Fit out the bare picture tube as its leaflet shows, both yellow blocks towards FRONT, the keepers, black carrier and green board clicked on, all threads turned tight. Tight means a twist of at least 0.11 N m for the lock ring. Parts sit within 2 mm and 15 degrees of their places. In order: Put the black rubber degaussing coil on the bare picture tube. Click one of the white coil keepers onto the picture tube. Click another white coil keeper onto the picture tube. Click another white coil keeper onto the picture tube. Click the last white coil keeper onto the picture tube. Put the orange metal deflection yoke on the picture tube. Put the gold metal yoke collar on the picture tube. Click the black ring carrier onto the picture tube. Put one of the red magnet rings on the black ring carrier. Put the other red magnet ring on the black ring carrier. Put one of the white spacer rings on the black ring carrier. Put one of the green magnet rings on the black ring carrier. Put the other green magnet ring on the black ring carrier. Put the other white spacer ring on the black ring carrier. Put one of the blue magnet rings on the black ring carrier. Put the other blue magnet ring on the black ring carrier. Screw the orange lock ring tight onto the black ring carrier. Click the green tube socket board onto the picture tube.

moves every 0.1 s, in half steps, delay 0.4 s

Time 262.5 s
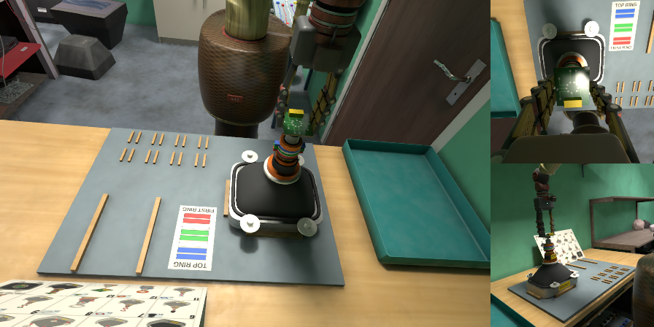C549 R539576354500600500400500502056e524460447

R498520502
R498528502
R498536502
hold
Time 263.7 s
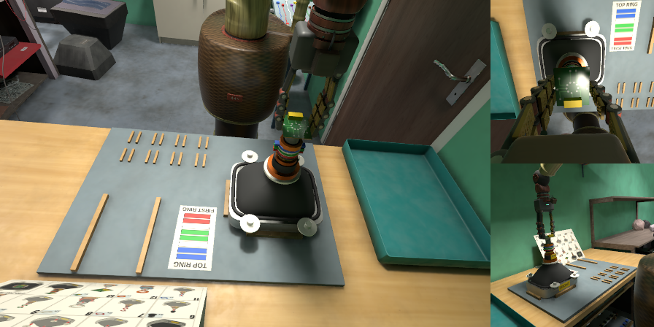C549 R540578354500600499400500502056e525461445

hold
hold
R498492500500500500513
hold
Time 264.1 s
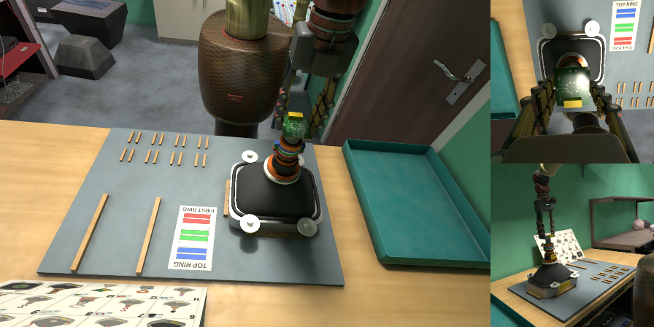C549 R540578354500600500400500502056e525461446

hold
hold
hold
hold
hold
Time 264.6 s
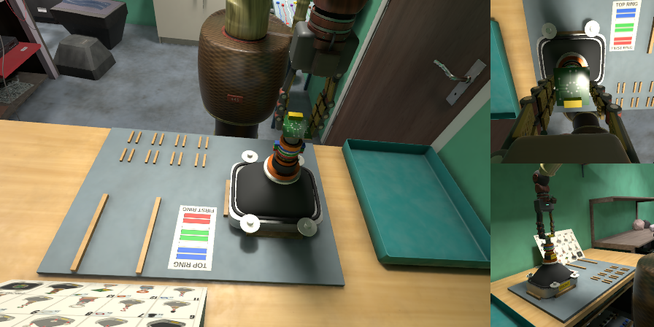C549 R540578354500600500400500502056e524460447

hold
hold
hold
R498484504
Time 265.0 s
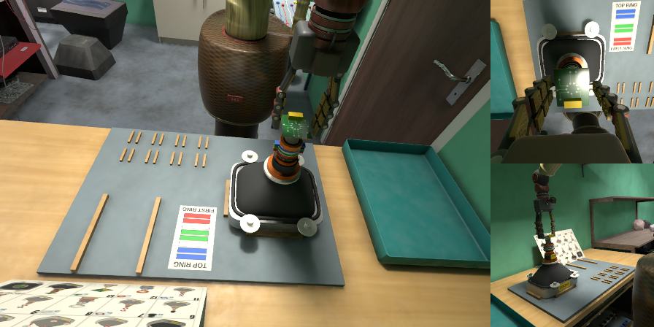C549 R540578353500600500400500502069e524460447

R498470504
R498456508
R499448518
R498442538
R499442558
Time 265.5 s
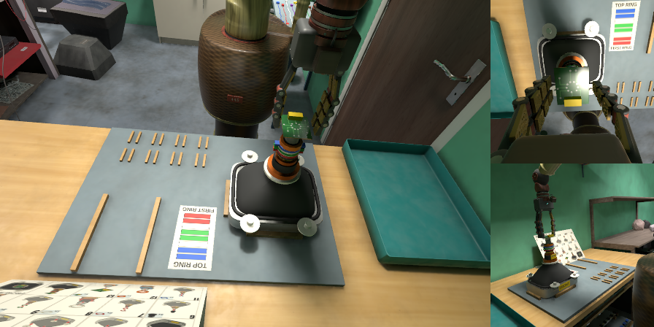C549 R540575354500600500400500502070e524459448

R500450566
R500458562
R499472546
R500482530
